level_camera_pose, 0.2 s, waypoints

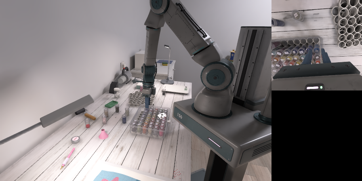R 73 457 898, 0 100 -2, 28 2 96, 31. Base. Camera 1276, 0 37 93, 100 0 0
R518614475500600498528502596031 B500500500

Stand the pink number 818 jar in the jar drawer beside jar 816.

R518609478500600499525501597031
